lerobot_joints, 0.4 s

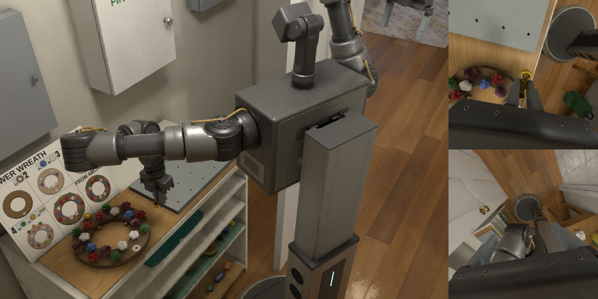R joints 158 -14 34 119 76 93 -161, 29 -371 1486, 2 11 -99, -100 -7 -3, 110. L joints 91 65 -115 140 -74 -18 94, 309 377 962, 0 0 -100, -93 -37 0, 14. Torso joints 840. Base. Camera -735 764 2031, 67 -42 -62, -55 -83 -3
{"right_j1.pos": 158.3, "right_j2.pos": -14.2, "right_j3.pos": 33.9, "right_j4.pos": 119.4, "right_j5.pos": 76.3, "right_j6.pos": 93.4, "right_j7.pos": -161.2, "right_grip.pos": 100, "left_j1.pos": 91.4, "left_j2.pos": 65.4, "left_j3.pos": -115.3, "left_j4.pos": 139.9, "left_j5.pos": -73.5, "left_j6.pos": -17.7, "left_j7.pos": 93.8, "left_grip.pos": 13, "t1.pos": 840.2, "forward.pos": 0.0, "left.pos": 0.0, "turn_left.pos": 0.0}

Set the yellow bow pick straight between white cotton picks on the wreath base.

{"right_j1.pos": 158.3, "right_j2.pos": -14.3, "right_j3.pos": 34.0, "right_j4.pos": 119.4, "right_j5.pos": 76.3, "right_j6.pos": 93.5, "right_j7.pos": -161.1, "right_grip.pos": 100, "left_j1.pos": 91.0, "left_j2.pos": 86.5, "left_j3.pos": -114.4, "left_j4.pos": 136.0, "left_j5.pos": -73.5, "left_j6.pos": -16.5, "left_j7.pos": 69.1, "left_grip.pos": 0, "t1.pos": 840.2, "forward.pos": 0.0, "left.pos": 0.0, "turn_left.pos": 0.0}
